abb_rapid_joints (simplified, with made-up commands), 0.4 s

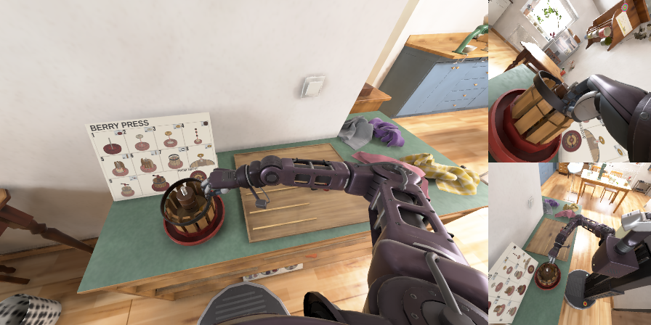R joints 64 49 -82 121 86 -22 -24, 407 33 956, 16 49 -86, 10 85 51, 0, tips 12 36 103, 21 45 105, 4 49 105, -9 36 47, -18 35 42. Torso joints 663. Base. Camera 129 -17 1383, 67 -13 -74, -19 -98 0
MoveAbsJ [64.1,48.7,-82.5,121.2,86.2,-21.5,-23.6], v10, fine, tool0;
g_MoveTo 0.0;
Set_thumb [11.5,35.8,103.2];
Set_index [21.2,44.9,105.1];
Set_middle [3.9,48.9,105.0];
Set_ring [-8.8,35.6,46.9];
Set_little [-18.3,35.5,42.5];
Set_torso [662.6];
Set_base [0.0,0.0,0.0];

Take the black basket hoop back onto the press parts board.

MoveAbsJ [60.6,48.5,-79.5,119.0,98.5,-19.4,-36.3], v40, fine, tool0;
Set_thumb [19.5,61.8,88.2];
Set_index [15.7,30.0,96.8];
Set_middle [3.9,32.9,95.0];
Set_ring [-9.0,35.8,46.7];
Set_little [-17.8,34.7,43.2];
Set_base [0.0,-0.1,0.0];
